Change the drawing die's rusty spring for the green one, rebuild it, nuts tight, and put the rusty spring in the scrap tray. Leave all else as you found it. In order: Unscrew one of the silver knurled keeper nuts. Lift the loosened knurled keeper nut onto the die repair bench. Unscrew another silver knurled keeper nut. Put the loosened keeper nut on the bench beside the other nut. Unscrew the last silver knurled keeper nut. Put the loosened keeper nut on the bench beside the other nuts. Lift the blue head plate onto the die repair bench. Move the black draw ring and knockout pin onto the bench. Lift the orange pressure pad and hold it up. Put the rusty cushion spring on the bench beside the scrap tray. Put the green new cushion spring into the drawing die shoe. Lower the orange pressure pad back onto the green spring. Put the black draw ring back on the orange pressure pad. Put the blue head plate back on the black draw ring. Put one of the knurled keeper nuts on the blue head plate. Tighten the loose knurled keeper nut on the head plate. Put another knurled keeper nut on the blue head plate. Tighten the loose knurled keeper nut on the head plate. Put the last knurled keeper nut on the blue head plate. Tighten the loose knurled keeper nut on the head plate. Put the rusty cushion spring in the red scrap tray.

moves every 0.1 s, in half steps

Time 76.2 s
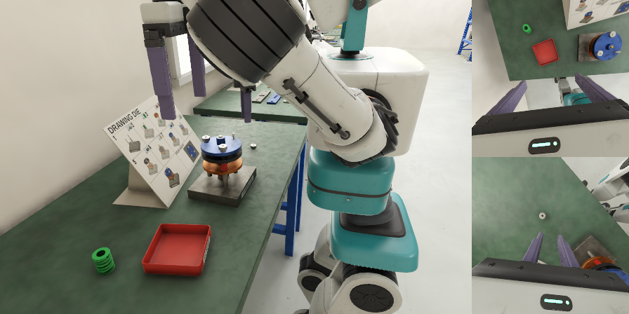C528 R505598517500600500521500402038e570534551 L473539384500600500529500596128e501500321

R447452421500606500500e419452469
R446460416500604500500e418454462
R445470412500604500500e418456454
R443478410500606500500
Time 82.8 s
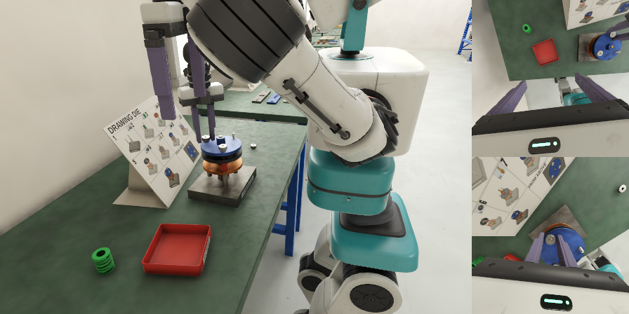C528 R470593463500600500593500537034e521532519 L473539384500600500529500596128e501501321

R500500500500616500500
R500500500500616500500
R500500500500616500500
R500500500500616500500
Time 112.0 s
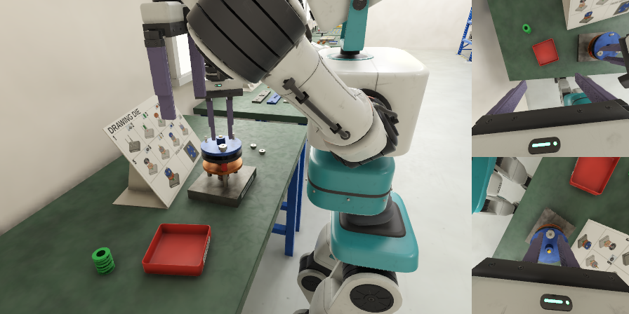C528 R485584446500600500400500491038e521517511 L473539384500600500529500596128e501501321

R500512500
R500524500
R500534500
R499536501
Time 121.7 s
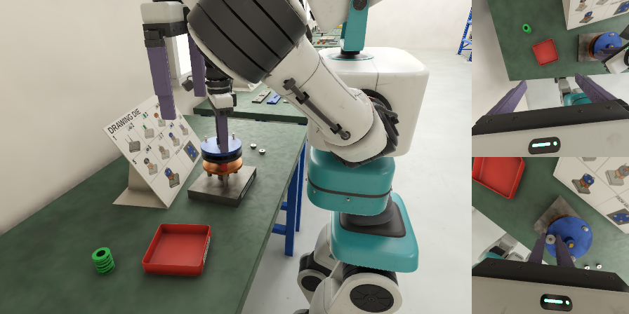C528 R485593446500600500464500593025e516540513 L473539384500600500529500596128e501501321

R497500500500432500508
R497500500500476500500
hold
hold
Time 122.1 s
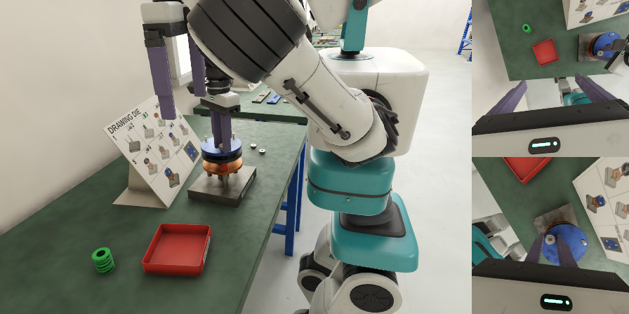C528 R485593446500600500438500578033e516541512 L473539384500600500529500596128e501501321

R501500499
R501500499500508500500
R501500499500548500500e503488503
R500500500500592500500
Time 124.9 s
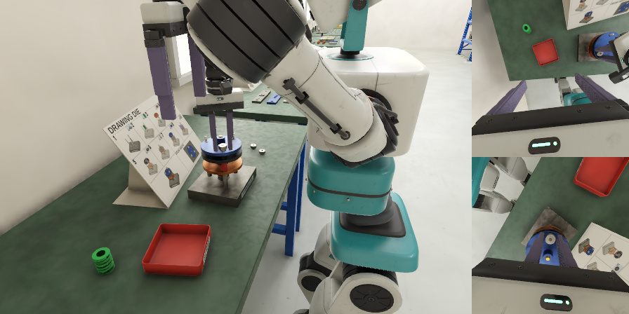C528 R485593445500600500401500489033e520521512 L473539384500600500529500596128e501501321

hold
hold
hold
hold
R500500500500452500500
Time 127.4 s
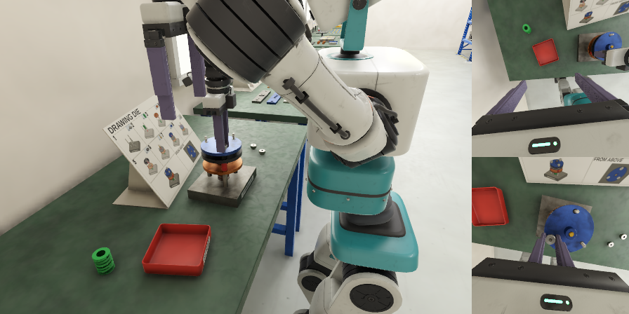C528 R485593445500600500519500598025e516538513 L473539384500600500529500596128e501500321

R500500500500382500500
R500500500500382500500
R500500500500392500510
R500500500500434500509
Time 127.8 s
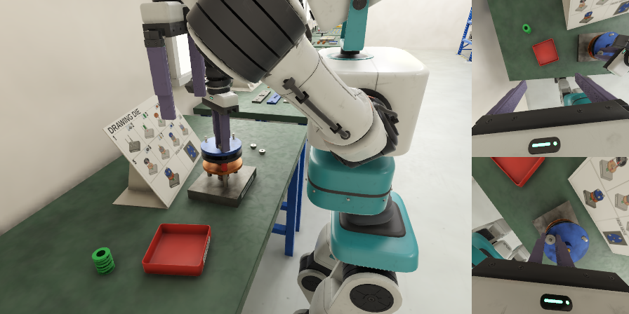C528 R485593445500600500442500581025e515541512 L473539384500600500529500596128e501500321

R500500500500476500500
hold
R500500500500508500500
R500500500500550500500
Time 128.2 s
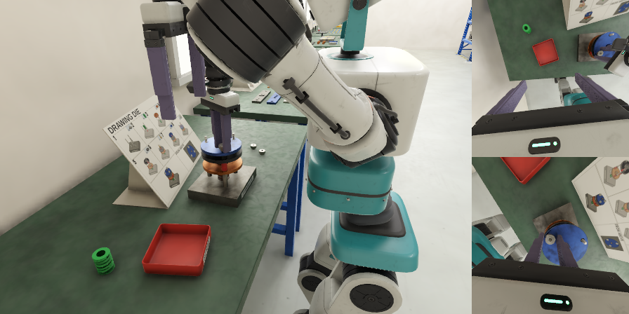C528 R485593445500600500444500583034e515541512 L473539384500600500529500596128e501500321

R500500500500594500500
R500500500500612500500e504486504
R500500500500616500500
R500498500500616500500
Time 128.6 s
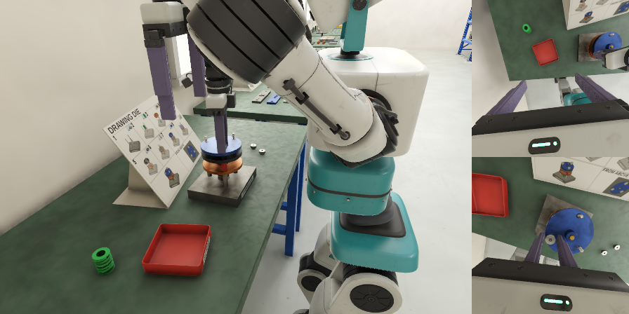C528 R485593445500600500513500599034e516538512 L473539384500600500529500596128e501501321

R500500500499616501500
R500500500499616501500
R500500500499616499500
R500500500499616499500
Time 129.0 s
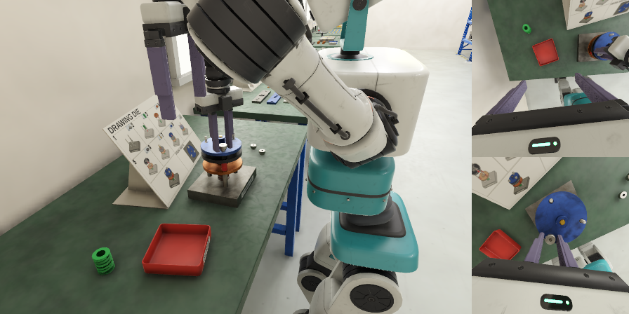C528 R485593445500600500590500543034e516536513 L473539384500600500529500596128e501501321

R500500500500616500500
R500500500500616500500
R500500500500616500500e504480502
R500500500500616500500
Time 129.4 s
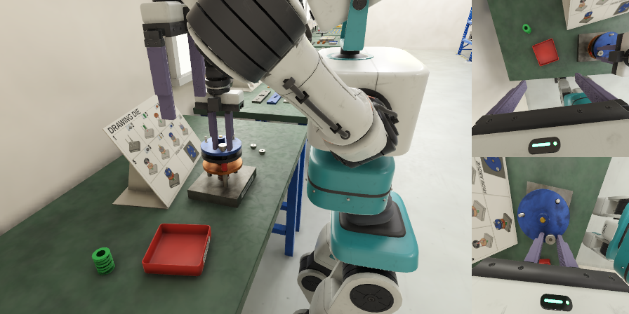C528 R485593445500600500591500458034e517533513 L473539384500600500529500596128e501500321

R500500500500616500500
R500500500500614500500
R500500500499614501500
R500500500499616501500
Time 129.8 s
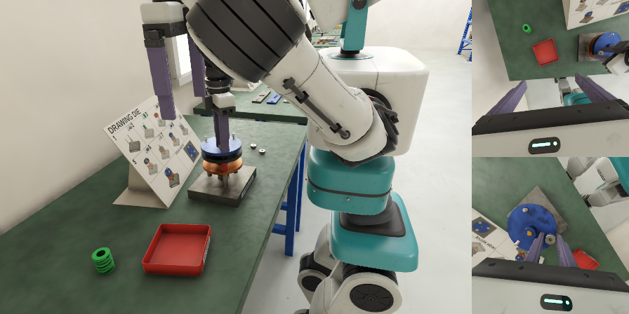C528 R485593445499600500526500403034e518530513 L473539384500600500529500596128e501500321

R500500500500616500500
R500498500500616500500
R500498500500616500500e506478497
R500500500499616499500
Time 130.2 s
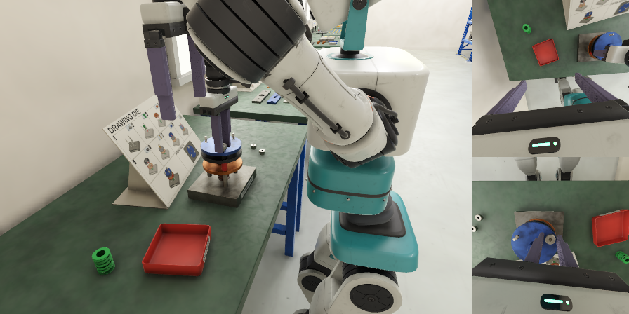C528 R485593445499600500451500413034e519526513 L473539384500600500529500596128e501501321

R500500500499616499500
R500500500500616500500
R500500500500608500467
R500500500500568500500
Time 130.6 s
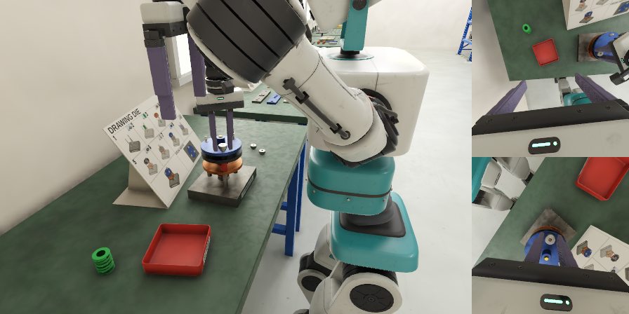C528 R485593445499600500401499486034e520522512 L473539384500600500529500596128e501501321

R501500501501526499500
R500500500
hold
hold
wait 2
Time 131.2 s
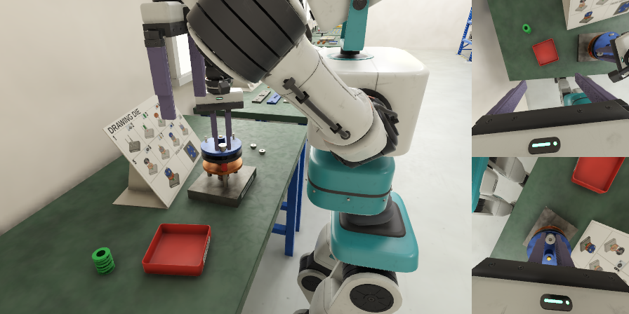C528 R485593446500600500400500491025e520522512 L473539384500600500529500596128e501501321

R500500500500450500500
R500500500500402500500e497512503
R500500500500386500500
R500500500500384500500
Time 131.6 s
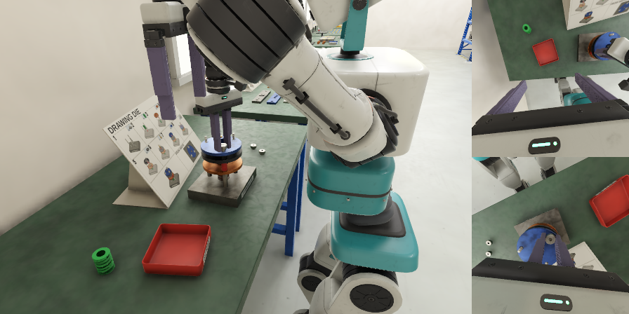C528 R485593446500600500422500438025e519524512 L473539384500600500529500596128e501501321

R500500500500384500500
R500500500500384500500
R500500500500384500500
R500500500500384500500
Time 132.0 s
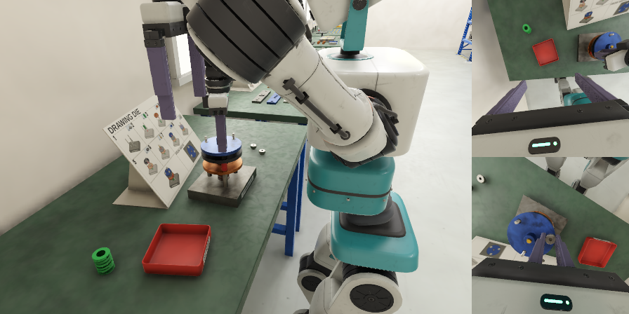C528 R485593445500600500509500400025e518529513 L473539384500600500529500596128e501501321

R500500500500384500500
R500500500500384500500
R500500500500384500500
R500500500500384500500
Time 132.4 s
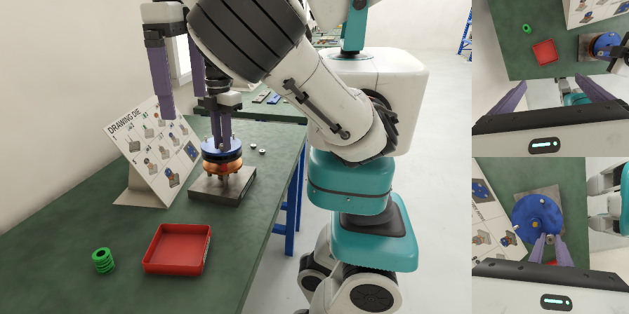C528 R485593445500600500576500435025e517533513 L473539384500600500529500596128e501501321

R500500500500384500500e499508501
R499500501500384500500
R499500501500384500500
R499500501500384500500
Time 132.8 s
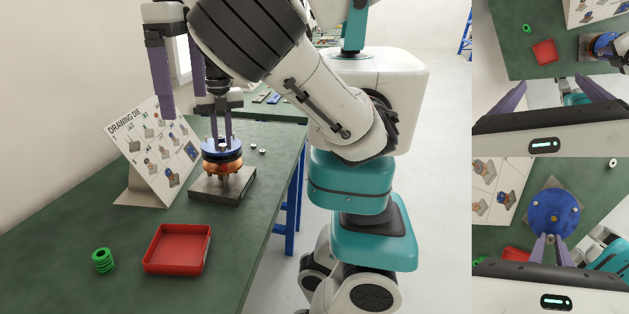C528 R485593445500600500596500528025e516535513 L474539384500600500529500596128e501500321

R499500501499382501500
R499500501499384501500
R499500501500384500500
R499500501501384501500
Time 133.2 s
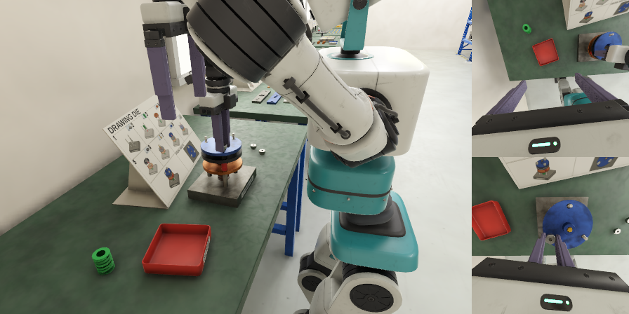C528 R485593445500600500539500592025e516538513 L473539384500600500529500596128e501500321

R499500501500384503500
R499500501500384500500
R499500501500384500500
R499500501500392500510
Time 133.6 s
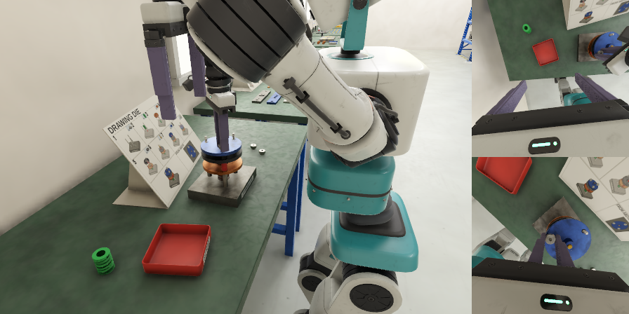C528 R485593446500600500455500589025e516540513 L473539384500600500529500596128e501500321

R497500500500432500509
hold
hold
R500500500500500500500
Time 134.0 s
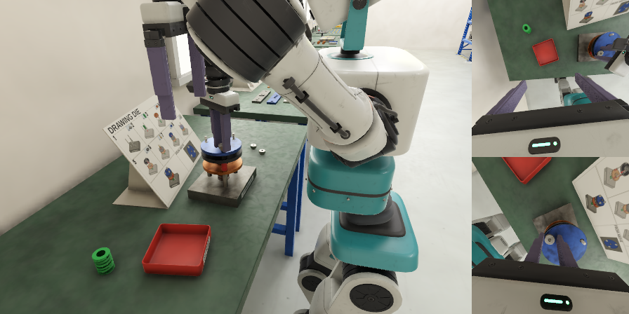C528 R485593446500600500438500579034e515541512 L473539384500600500529500596128e501500321

hold
R501500499500508500500
R501500499500550500500
R500500500500592500500e504486504
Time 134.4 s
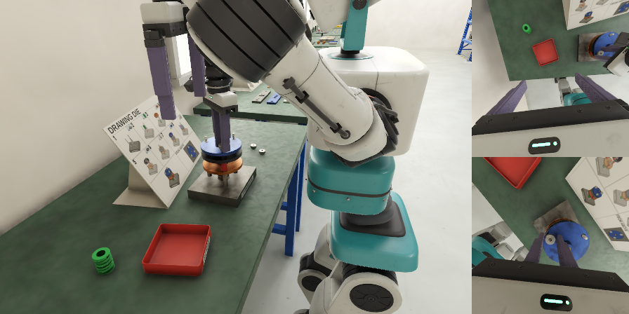C528 R485593445500600500460500592034e515541512 L473539384500600500529500596128e501500321

R500500500500612500500
R500500500500616500500
R500500500500616500500
R500500500500616500500
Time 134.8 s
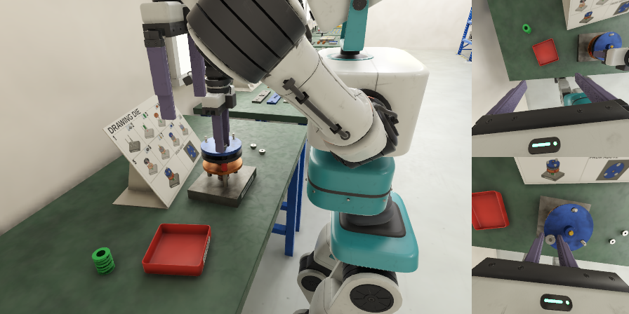C528 R485593446500600501545500589034e516538513 L473539384500600500529500596128e501501321

R500500500499616501500
R500500500497616500500
R500500500499616499500
R500500500500616500500
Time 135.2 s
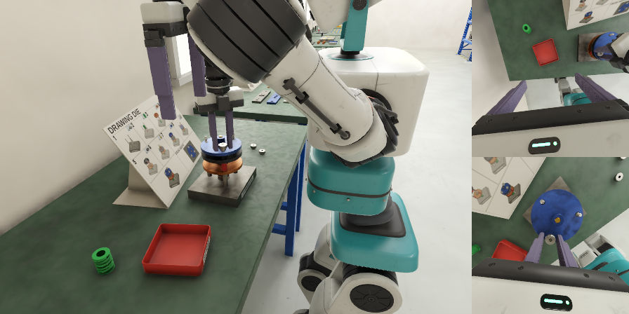C528 R485593445500600500597500522034e516536513 L473539384500600500529500596128e501501321

R500500500500616500500
R500500500500616500500e504482502
R500500500500616500500
R500500500500614500500
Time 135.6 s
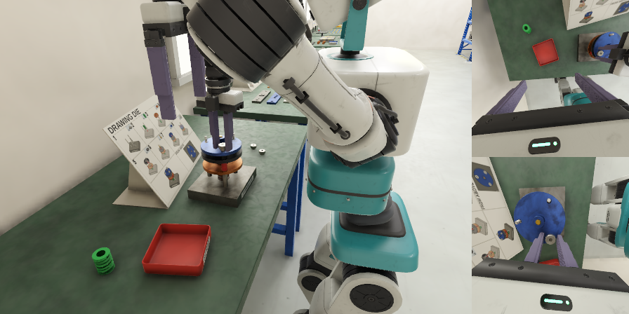C528 R485593445500600500579500439034e517532513 L473539384500600500529500596128e501500321

R500500500500614500500
R500500500499616501500
R500498500499616501500
R500500500499616499500
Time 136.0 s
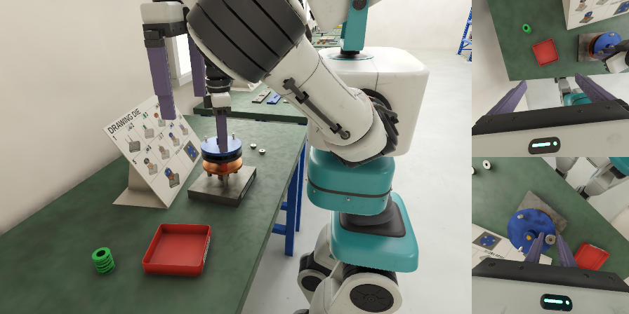C528 R485593446500600500504500400034e518530513 L473539384500600500529500596128e501501321

R500500500499616499500e506476497
R500500500500616500500
R500500500500616500500
R500500500500616500500
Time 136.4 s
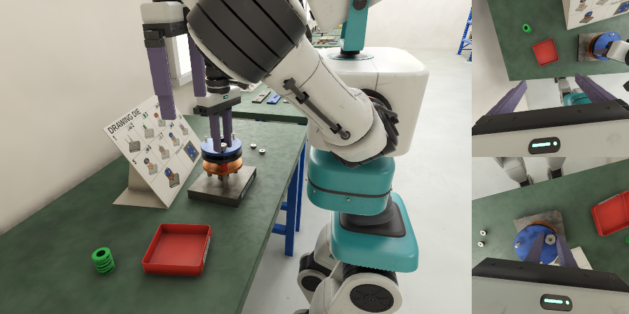C528 R485593446500600500425499433034e519525513 L473539384500600500529500596128e501501321

R500500500500616500500
R500500500500608500467
R500498500499568499500
R500500500499524499500
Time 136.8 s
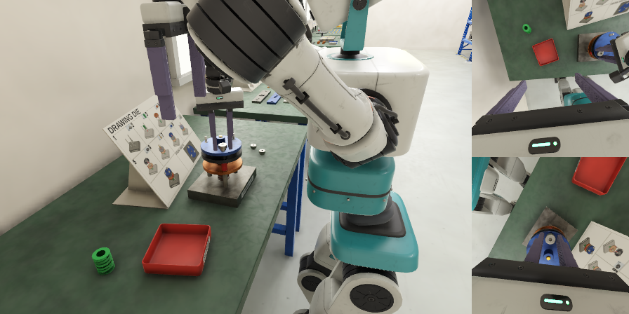C528 R485593446500600499400500490032e520521512 L473539384500600500529500596128e501501321

R500500500500504500500
hold
hold
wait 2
R500500500500452500500
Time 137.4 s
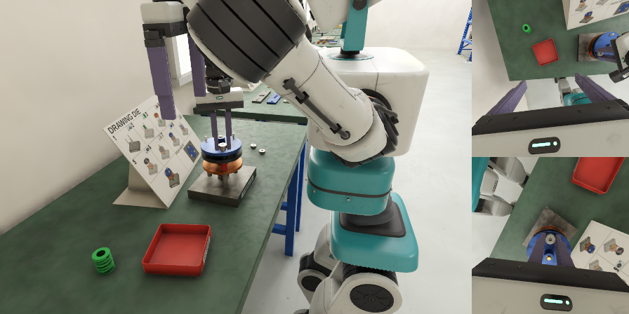C528 R485593446500600500400500491024e520521512 L473539384500600500529500596128e501501321

R500500500500402500500
R500500500500386500500
R500500500501384501500
R500500500501384501500
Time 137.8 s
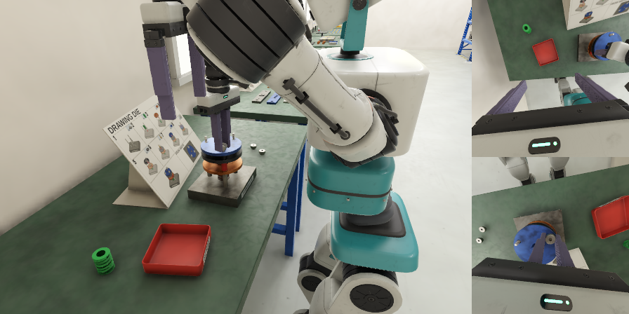C528 R485593446500600500446500416024e519526513 L473539384500600500529500596128e501501321

R500500500500384500500
R500500500500384500500
R500500500500384500500
R500500500500384500500e497510500
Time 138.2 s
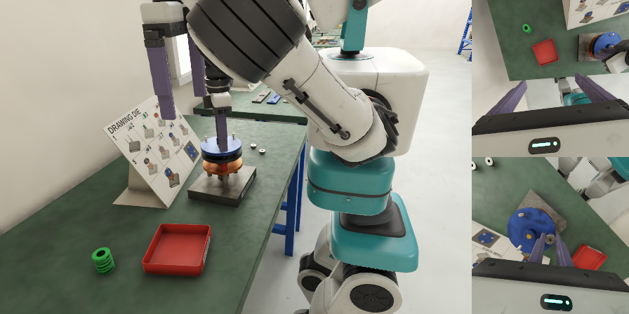C528 R485593445500600500531500405024e518530513 L473539384500600500529500596128e501501321

R500500500500384500500
R500500500500384500500
R500500500500384500500
R500500500500384500500
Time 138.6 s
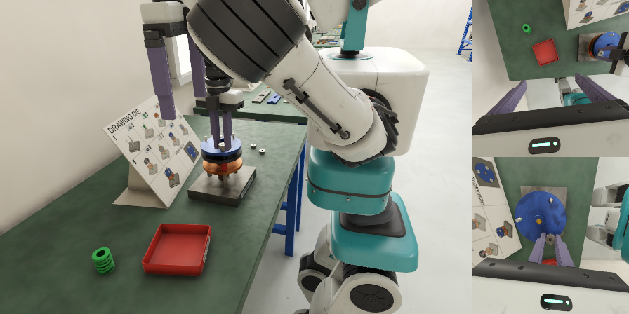C528 R485592445500600500593500463024e517533513 L473539384500600500529500596128e501501321

R499500501500384500500
R499500501500384500500
R499500501499384501500
R499500501499384501500
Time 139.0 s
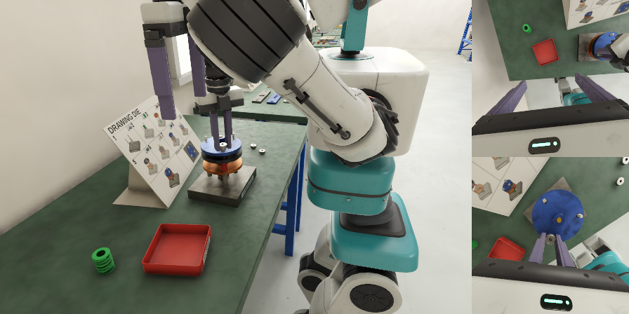C528 R485592445500600500588500548024e516536513 L473539384500600500529500596128e501501321

R499500501500384500500
R499500501500384500500
R499500501499384501500e500502500
R499500501499384501500
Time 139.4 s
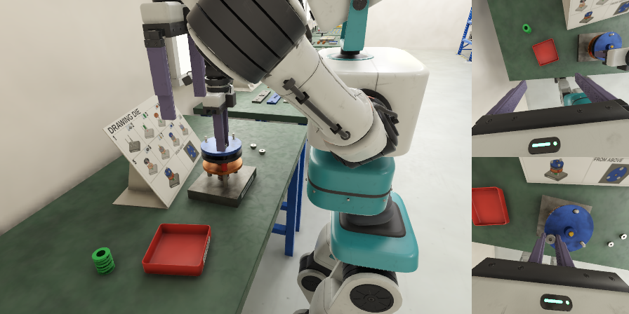C528 R485592445500600499519501598024e516538513 L473539384500600500529500596128e501501321

R499500501501384501500
R500500500501384501500
R500500500500392500500
R500496500500432500500
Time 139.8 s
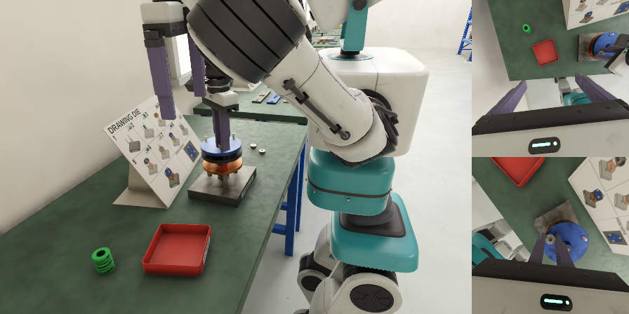C528 R485592446500600500442500581024e516540513 L473539384500600500529500596128e501501321

R500492500500476500500
R499492499
hold
hold
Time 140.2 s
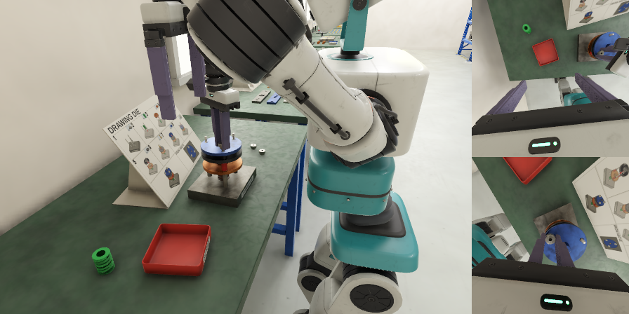C528 R485591446500600500438500579024e516540512 L473539384500600500529500596128e501501321

R500482500e504474502
R500466500e508454503
R503458503
R507460510501502501500
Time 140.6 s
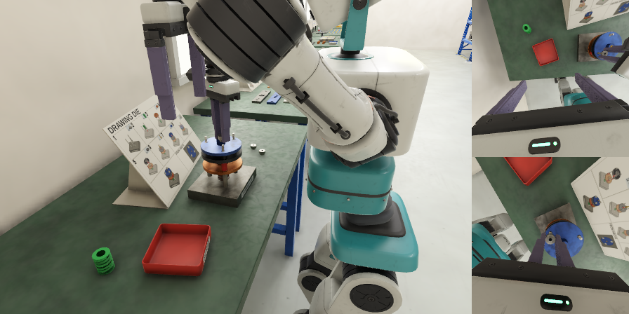C528 R485584446500600500438500579024e517533512 L473539384500600500529500596128e501500321

R520466530500512500500
R537476553500526500500e539474551
R549484572500552500500e560466570
R557490581499574499500e571476576
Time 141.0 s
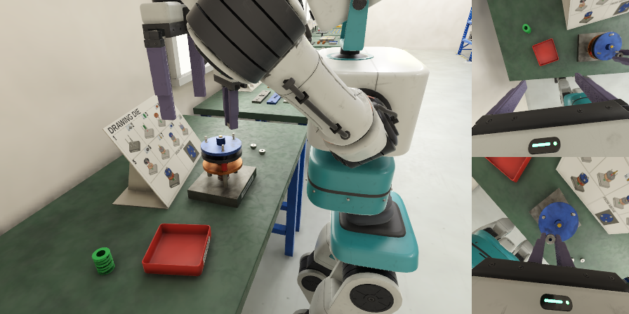C528 R494579459499600500464500593024e525527523 L473539384500600500529500596128e501501321

R560494584500586497500e575488575
R558498585500590497500e580494568
R560506584500592497500
R558518582500592497500
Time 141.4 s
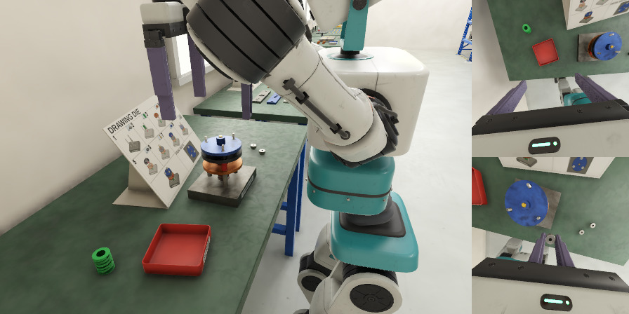C528 R506580477499600499531501595024e543527539 L473539384500600500529500596128e501501321

R553538577500590497500
R546556569500590497500
R541572558501592499500e577530535
R531584545501592499500
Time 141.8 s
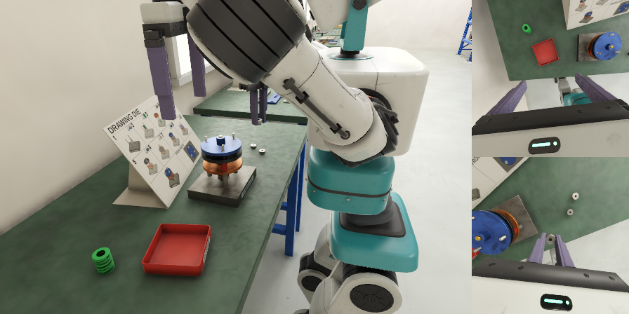C528 R516593491500600500585500553024e561533549 L473539384500600500529500596128e501501321

R523592533500590500500
R518596525500590500500
R512598519500590500500
R509598513500584500500
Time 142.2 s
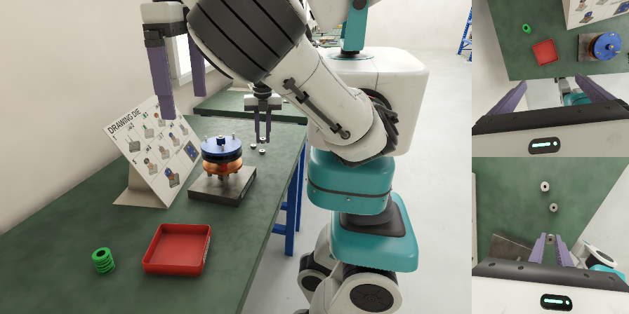C528 R520615497501600500599499488024e569542552 L473539384500600500529500596128e501501321

R505592509500564500500
R503580503501542501500
R501560501501522501500
R500538500499508501500
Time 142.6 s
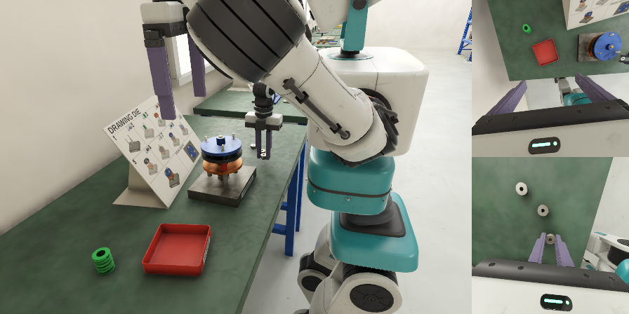C528 R520630497500600500592500461024e569549552 L473539384500600500529500596128e501501321

R500522500499502501500
R500514500
R500508500
R500506500500500500514
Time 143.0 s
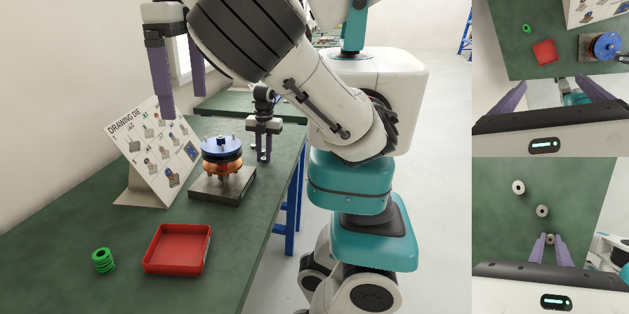C528 R520634497500600500592500460024e569550552 L473539384500600500529500596128e501501321

R500504500
R500502500
hold
hold
hold
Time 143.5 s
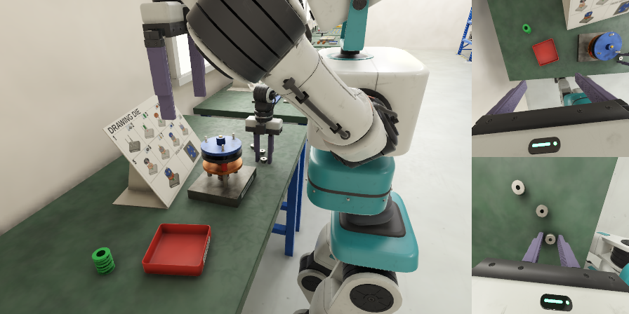C528 R520634497500600500592500460038e569550552 L473539384500600500529500596128e501501321

R500484500
R500462500
R499436499500502500500
R497418497500504500500
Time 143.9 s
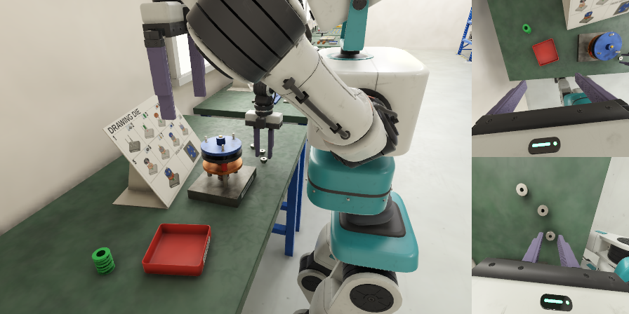C528 R520626497499600500592500460038e570548553 L473539384500600500529500596128e501501321

R495406494501510499500
R490402490501516499500e480458494
R482402481499520499500
R474404472499520499500
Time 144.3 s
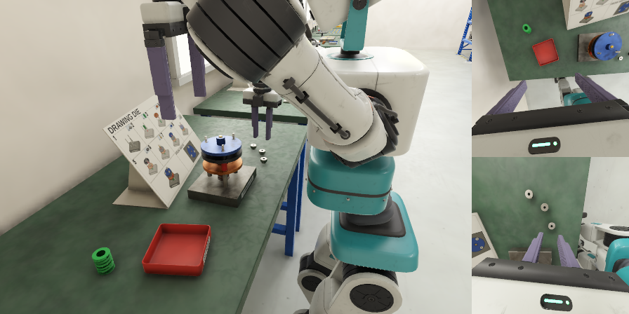C528 R518605495499600500587501450038e568540552 L473539384500600500529500596128e501500321

R463412463501520499500
R453424453501520499504
R444440443500520500500e421452459
R436456434500520500500
